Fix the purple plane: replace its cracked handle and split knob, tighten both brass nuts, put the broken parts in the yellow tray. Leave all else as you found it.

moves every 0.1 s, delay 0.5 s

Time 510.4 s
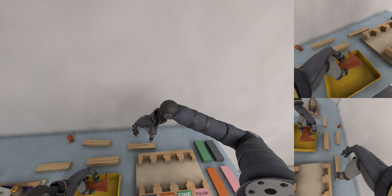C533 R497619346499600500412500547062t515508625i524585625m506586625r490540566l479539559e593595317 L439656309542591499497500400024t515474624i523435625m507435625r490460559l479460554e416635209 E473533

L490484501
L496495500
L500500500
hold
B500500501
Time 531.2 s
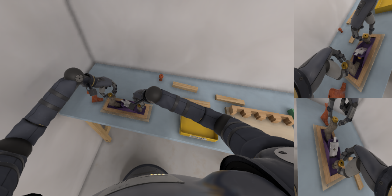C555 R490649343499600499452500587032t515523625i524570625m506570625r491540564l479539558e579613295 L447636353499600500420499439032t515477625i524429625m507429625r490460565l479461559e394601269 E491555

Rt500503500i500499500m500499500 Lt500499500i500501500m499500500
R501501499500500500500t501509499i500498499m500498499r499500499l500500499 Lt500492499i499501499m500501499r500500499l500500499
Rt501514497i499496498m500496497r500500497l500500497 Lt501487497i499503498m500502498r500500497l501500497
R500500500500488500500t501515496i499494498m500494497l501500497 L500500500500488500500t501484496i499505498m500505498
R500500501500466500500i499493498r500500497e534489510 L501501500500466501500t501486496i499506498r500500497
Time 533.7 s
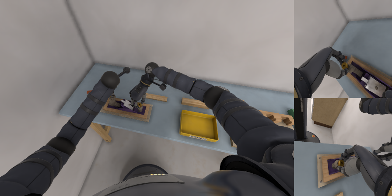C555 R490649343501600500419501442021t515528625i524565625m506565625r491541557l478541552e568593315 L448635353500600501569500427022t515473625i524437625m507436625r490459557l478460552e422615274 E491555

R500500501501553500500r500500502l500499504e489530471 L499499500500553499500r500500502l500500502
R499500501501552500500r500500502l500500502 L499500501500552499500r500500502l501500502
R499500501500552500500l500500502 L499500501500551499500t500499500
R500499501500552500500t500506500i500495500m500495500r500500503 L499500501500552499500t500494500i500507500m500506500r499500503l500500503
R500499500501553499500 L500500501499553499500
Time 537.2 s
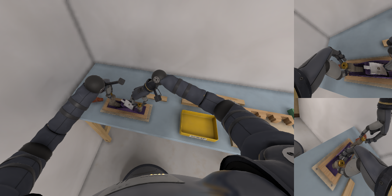C555 R490648343501600500400501501030t515524624i525569625m506570626r491540559l479540554e579602306 L448635353499600500514500401031t514477624i524431626m506431625r491460558l479461554e405611268 E491555

R499500501500552500500t500505500i500495500m500494500r500500502l500499502 L499500501500551499500t501494500i500506500m500505500r500499502l500500502
R500501500500554499500 L500500501499553499500
R500501499500544499500i500495500m500494500 L501499501500544499500i499507500m500505500
R500500499500523499500t500504500i500495500m501494500 L501498500500524499500t500495500i499507500m500505500
R500500499500507499500t500501500i500495500m501494500 Lt499500500i500506500m500505500
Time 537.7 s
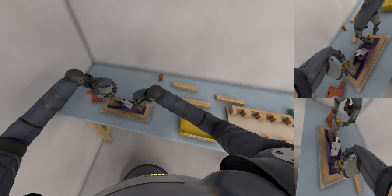C555 R490648343500600500442500582032t515523624i524571625m506571626r490540565l478540558e577617291 L447635353499600500427499432032t514477624i524430626m506429625r490460564l479461558e391599268 E491555

Rt500499500i500495500m500494500 Li500502500m500505500
Rt500502500i500499500m500498499 Lt500497499i500504499m500501500
R500501499500489499500t500508498i499498499m499496497r500501499l501501499 L500500501500489500500t501491498i499505498m500502499l501500499
R500501499500468499500t501513497i499496498m499494497r500500497l501500497e533493510 L499500500500468500500t501487497i499507498m500503498r500500497l501500497
R500500499500453500500t501514496i499494498m500493497 L499500499500453501500
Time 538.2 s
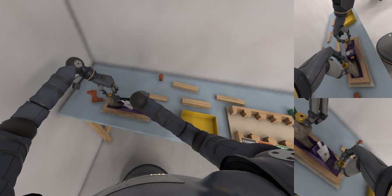C555 R490648343499600500508500600021t515528625i524564625m506563626r490540566l478539560e558625282 L448635353500600500400500495020t516472625i524437626m506436626r490460566l478461559e398592281 E491555

R500500499500449500500t500513496r500500497l501500497 L500500500501450500500t501488497m500504498r500500497e486514471
R500500500499450500500i499493498r500500497l501500497 L501500500501450500500t503488497i498509497m500506497r500500497l501500497
R500500500499450501500t499512497 L500500500500450500500t503486496m500506497
R500500499499450501500m499492497r500500497l500500498 L500500500500450500500t504486496r500500497
R501500499499449501500r499500497l500500498 L500500500500449500500m500506498r500500497l500500498
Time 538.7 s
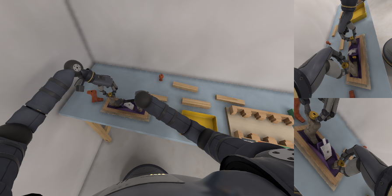C555 R490648343500600500478500598018t516529624i524563625m506562626r491540565l479539558e563623284 L448635353500600499407500464018t514471624i525438626m506437626r490460564l479461558e395594277 E491555

R501500500499448500500 L500500500500448500500l500500498
R501500500500447500500r500501497l500501498 L500499500500447500500
R500500500500446501500 L500500500500446501500i498509497r499499498l500499499
R500500500499445501500 L501500500500445501500
R501499500499447500500t499509498i499494499m500494498l500501499 L501500500499447501500t502489497i498507498m500504498r500499499
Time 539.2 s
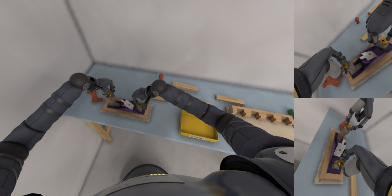C555 R490648343501600500409501541017t516530624i524563625m506562626r491540560l479539554e581611296 L448635353500600500472500404017t514470624i524439626m506438625r491460560l480461554e392602266 E491555

R500499500499464500500t500504499i500498499m500498499l500501500 L501499500499464501500t501496499i499503499m500502499r501500500
Rt500499500i500501500m500501500r500500501l500500501 L501499500499487501500t500501500i500499500m500499500r501501501l500501501
R501500499500516500500t500498500i500502500m500502500l500499501 L501500500499516501500t501502500i500498500m500498500r500501501
R501500499501541499500t500497500i500503500m500503500 L501500500500541500500t501503500i500496500m500497500
R501500499500553500500t500496500i500504500m500504500 L500500499500553500500t501503500i500495500m500496500e452491479
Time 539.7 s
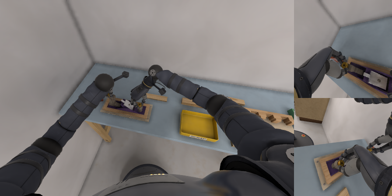C555 R490648343500600500416500446017t516530624i524563625m506562626r491541557l479540552e572600310 L447635353501600501565500424017t515470624i525439626m506438625r490459557l479460552e412612272 E491555

R500499500500556501500t499496500i500505500m500507499r500500502l500500502 L500500498500555500500t500506500i500492500m500494500r500500503l501500502
R499499500500555501500t499497500m500507499r500499504l500500503e522524469 L500500499499555500500t500503500r500500504l500500503
R498499500501553500500m501504499e507530467 L500500500499554499500r500501503
R499500499501552500500m501500500 L499500500500552499500t500499500i500499500r500500502
R499499500501551501500r499500502l500500502 L499500500500551499500r500500502l500500502
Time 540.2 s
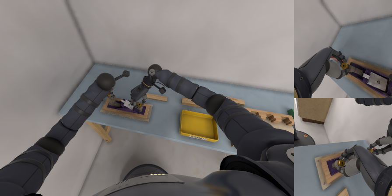C555 R490648343501600500408501461024t516527624i524566625m506566626r491540558l478540553e571600310 L448635353500600500552500414023t515474625i524436626m506435625r491460558l479461553e414612273 E491555

R499499500501550501500 L499499500500550499500e487476511
R499500500500549500500r500500502 L500499501500549499500r500500502
R500500501500549499500t500505500i500494500m500495500r500501503l501499503 L499500501500549499500t500494500i499507500m500505500r499499503l501500503
R500500501500552499500 L500500500500552499500
R499500500501546499500t500505500i500494500m500495500 L501499500500546499500i500507499m500505500
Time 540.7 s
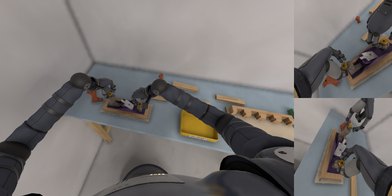C555 R490648343500600499417501555032t515523624i524570626m506572625r491539562l478540556e581612295 L448635353499600500457499410033t515477625i524429626m506430625r491461562l478461556e393602267 E491555

R499499499501526499500t500505500i500494500m500495500 L501498501500526499500t499495500i500507499m500505500
R500499499t500500499i500494500m500495500 Lt499500500i500506500m500505500
Rt500499500i500494500m500495500 L501500500500501500500i500501500m500505500
Rt500501499i499497499m500499499 Lt499496499i499502499m500501500
Rt500508499i499496498m500498499l500500499 L499500500t500489498i499503499m500501499r500500499l500500499
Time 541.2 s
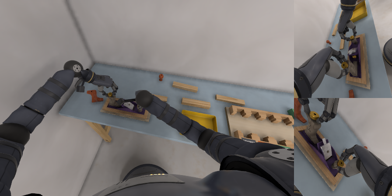C555 R490648343499600499494501600024t515527625i524565626m507567625r490540566l479539559e563624284 L448635353500600500402500480023t516472625i523435626m506434625r490460566l479461560e394593277 E491555

Rt501513497i498494497m499497498r500500497l500500498 Lt501486496i499505498m500502498r500500497l500500497
R500500499500499500500t501515496i498492497m499495498l501500497 L500500500500498500500t500488497m500503498l501500497
R500500500500482500500r500500497 L501500500500481500500i499507498m500505498r500500497
R501500500499460500500t501511497r500500497l501501497 L501500500500460501500r500500497l501499497
R501500500500449500500t501512497r500500497 L501500499500450501500e484516468
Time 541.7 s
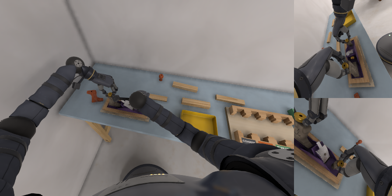C555 R490648343500600500508500600020t515527624i525562626m507562625r490540566l479539560e556625282 L448635353500600500400500495020t516473625i524438626m506438626r490460566l479461560e397591281 E491555

R501500500500448501500i499491498m500495498l500500498 L501500500500449500500t502489497r500500497e498527470
R501500500499448501500t500513497r500500497l500500498 L500500500500448499500t503487497i499507498m499506498r500500497l500500498e507529476
R501500500499447500500l500500498 L500500500500447500500t504485496m499507497l500500498
R501500500500448500500 L500500500500448500500i499507498r500499497l500500498
R501500500500448501500r500501498l500501498 L500500500500448500500l500499498
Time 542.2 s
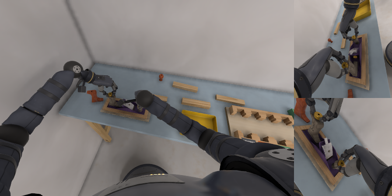C555 R490648343500600500471501596017t516530624i524562626m506562625r490540562l479539556e564624284 L448635353499600500410499457018t514470624i524438626m507437625r490460562l479460556e393593276 E491555

R501500500499447501500 L500500500500447501500r500499498
R501500500499446501500 L501500501500446501500i498508498r500499499
R501500501499445500500r499501499l500501499 L501500501500445501500
R500500500500445500500 L500500500499445500500
R500500500500457501500t501506499i499496499m500497499 L501500500499456501500t502492498i499504499m500503499e536499522
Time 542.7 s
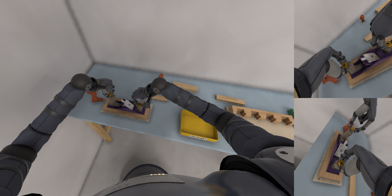C555 R490648343501600500405501530017t515530624i525561626m506562625r490540559l479540553e581611297 L447635353501600500483500401017t515470625i524438626m506438625r490459558l479460553e396606265 E491555

R500500500499477501500t501500500i500501500m500500501r501499501l500499501 L501500500499477501500t500499500i501500500m500499500
R500500500500504500500t500499500i500502500m500502500 L500500500499504501500t500501500i500498500m500498500
R500500500500532499500t500498500i500503500m500503500 L500500500499532501500t501502500i500497500m500497500
R501501500500550499500t499497500i500504500m500504500 L501500499499549501500t501503500i500496500m500496500
R500500500501555500500t500494500i500509500m500507500r500500502l501500502 L500500498499555500500t500505499i500492499m500494500r500501502l500501502e451488480
